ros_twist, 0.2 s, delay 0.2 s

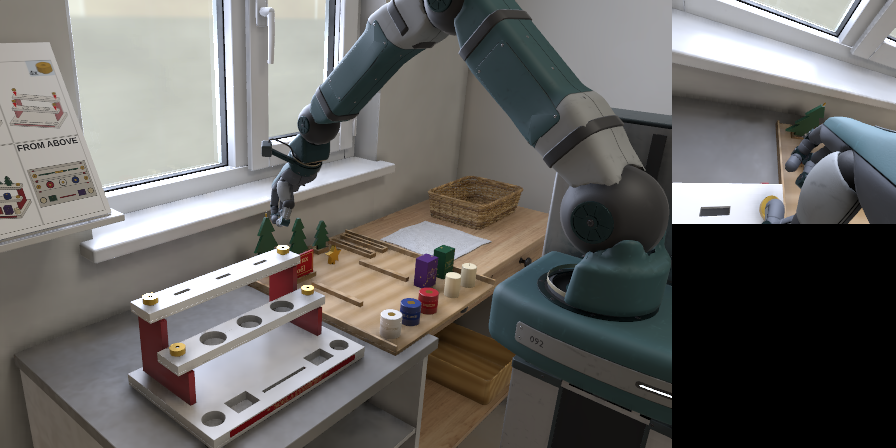R 31 -619 1022, 31 8 -95, -48 -85 -23, 21, tips 17 21 107, 17 72 107, 7 44 74. Base. Camera 763 197 1439, -70 -63 -35, -68 73 3

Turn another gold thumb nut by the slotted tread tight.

twist: {linear: {x: -0.018, y: 0.019, z: -0.053}, angular: {x: -0.35, y: 0.97, z: 1.44}}
gripper: {position: 0.020}
thumb: {thumb_x: 0.000, thumb_y: -0.001, thumb_z: 0.000}
index: {index_x: 0.000, index_y: -0.004, index_z: 0.000}
middle: {middle_x: 0.001, middle_y: 0.000, middle_z: -0.008}
cmd_vel: {linear: {x: 0.000, y: 0.000}, angular: {z: 0.00}}
